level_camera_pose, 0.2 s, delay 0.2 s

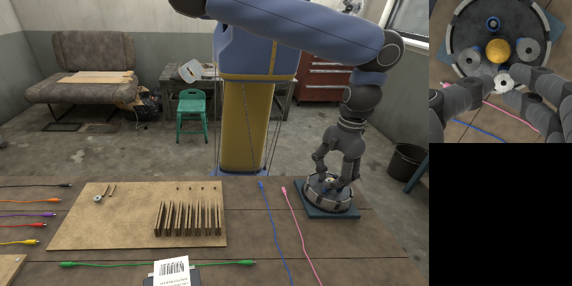R 350 463 490, 0 100 -1, 48 -1 -88, 11, tips 0 -18 176, 15 19 178, -15 13 178. Base. Camera 579, 1 57 82, 100 -1 0
R588616373500600499548499412011t500500500i500500500m500500500 B500500500

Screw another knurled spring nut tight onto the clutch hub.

R588613373499600499564500423017t500496500i500504500m500503500
